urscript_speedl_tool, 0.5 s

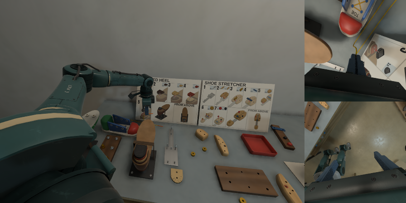R 455 187 -185, 0 100 0, 73 0 -68, 110. L -33 466 563, -1 100 0, -6 0 100, 3. Base. Head 43 34. Camera 587, 0 56 83, 100 0 0

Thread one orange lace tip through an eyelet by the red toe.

speedl(in_tool([0.000, 0.000, 0.000, 0.00, 0.00, 0.00]), a=5) # right
rq_move(0) # right
speedl(in_tool([0.000, 0.000, 0.000, 0.00, 0.00, 0.00]), a=5) # left
rq_move(255) # left
set_base([-0.090, 0.167, -0.126])
set_head([0.00, 0.00])
